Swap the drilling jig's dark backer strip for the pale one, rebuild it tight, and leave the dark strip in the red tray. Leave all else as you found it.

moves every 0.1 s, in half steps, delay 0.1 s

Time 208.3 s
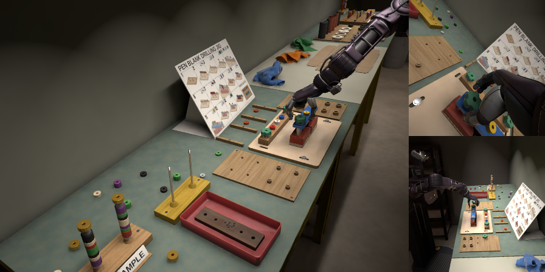C530 R573621480500600501407500536048t512509604i520570606m506570605r492534555l482532550e649547501

R500500497
Rt500511500i499490500m500489500
Rt500512500i499489500m500488500
R500500497t500512500i500488500m500488500
Rt500503500m500497500
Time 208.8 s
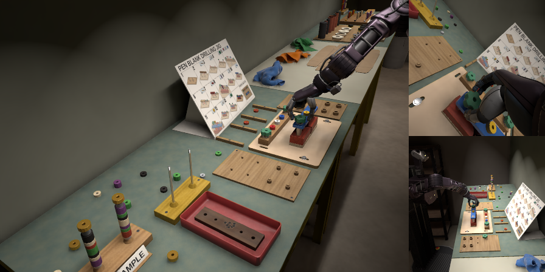C530 R573621481500600500407500536033t512516604i520562606m506562605r492534555l482532550e649547501

Rt500502500i500496499m500498499
Rt501512497i499493498m499493497r500500499l501501499
R501500496497506500500t502522493i498488496m499488495r500500497l501501498
R500500497499522501500t502523493
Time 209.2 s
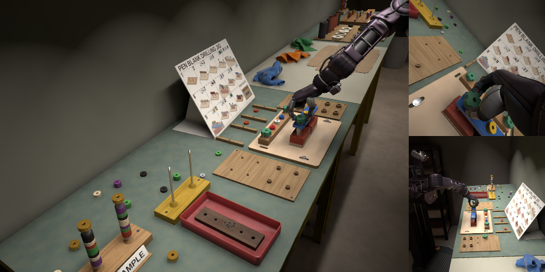C530 R573621481500600500407500537027t512520604i521559606m505559605r492534555l482533549e649547501

R500500497500542500500t502516495i498491497m500492497l500500498e473494486
R500500497501564499500t503517495i498490497m500492497r500500498l500500498
R499500499501578499500t505519494i498488497m500491497r500500498
R500498500500584500500t507522493i497487497m500489497r500500498l500501498e443492461
